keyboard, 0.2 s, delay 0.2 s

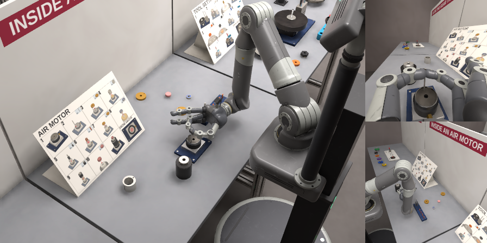R 43 1194 1125, -75 1 -66, -66 -1 75, 0, tips 0 -11 157, 30 101 173, 0 7 159, -30 111 168. Base. Camera 1311, 1 71 70, 100 -1 0

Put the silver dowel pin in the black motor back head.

> f3
